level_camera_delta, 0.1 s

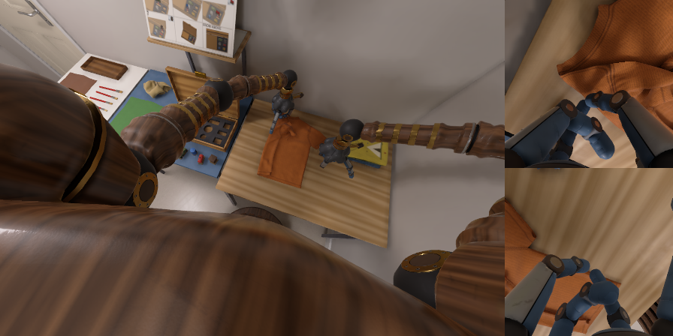R 379 812 351, 5 100 -1, -62 2 -78, 7, tips 0 -11 176, 140 0 161, 0 15 179, 26 0 113. L 175 888 700, 0 100 0, 89 0 -45, 0, tips 0 6 176, -26 0 114, 0 -10 179, -140 0 160. Base. Head 18 69. Camera 933, 0 93 36, 100 0 0

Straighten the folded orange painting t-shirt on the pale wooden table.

R497501491500500500501t500499501i500500500m500500500r500500501 L496501491500500500500t500498499i500500500m500505497r500500500 B510500500
